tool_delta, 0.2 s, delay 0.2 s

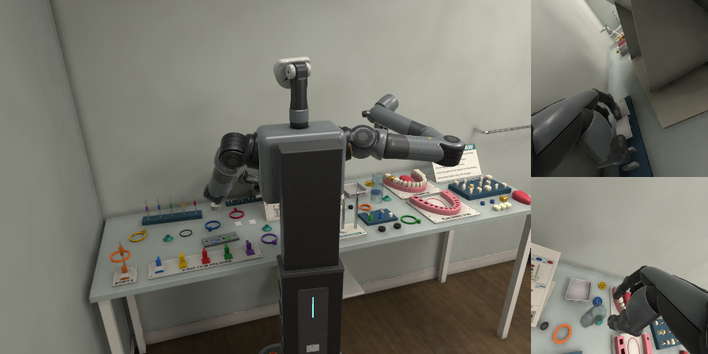R 484 572 1672, -1 100 0, 22 0 98, 17, tips 17 23 124, 26 69 125, 6 44 75, -13 40 67. L -75 887 1810, 11 99 7, -89 13 -43, 15, tips 17 -25 108, 26 -68 109, 6 -44 75, -13 -40 67. Base. Camera 1754, -2 40 92, 100 4 0

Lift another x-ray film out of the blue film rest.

R500500500500500500499t500499500i500499500m500500500r500500500 L501498501500500500496t501495499i500504499m500500499r500500499 B500500500
